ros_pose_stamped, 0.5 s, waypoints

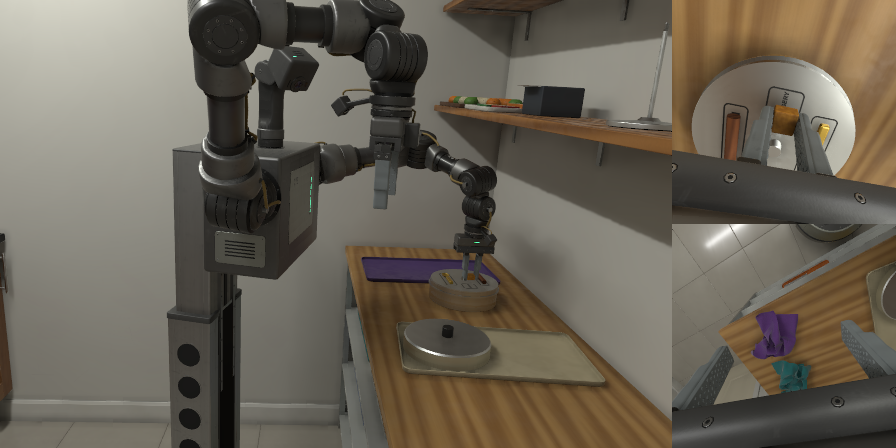R 377 -399 465, 0 0 -100, 0 100 0, 110. L 569 352 102, 0 0 -100, -97 -25 0, 23. Base. Camera 468 -1245 624, -19 95 -24, 98 21 5
right_pose: {position: {x: 0.3767, y: -0.3990, z: 0.4651}, orientation: {x: 0.000, y: 1.000, z: 0.000, w: 0.000}}
right_gripper: {position: 0.1100}
left_pose: {position: {x: 0.5687, y: 0.3516, z: 0.1022}, orientation: {x: 0.792, y: -0.611, z: -0.002, w: 0.001}}
left_gripper: {position: 0.0226}
base: {forward: 0.0000, left: 0.0000, turn_left: 0.000}

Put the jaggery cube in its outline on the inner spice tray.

right_pose: {position: {x: 0.3769, y: -0.3995, z: 0.4650}, orientation: {x: 0.000, y: 1.000, z: 0.000, w: 0.000}}
left_pose: {position: {x: 0.5692, y: 0.3503, z: 0.0809}, orientation: {x: 0.794, y: -0.608, z: 0.000, w: -0.001}}
left_gripper: {position: 0.0206}
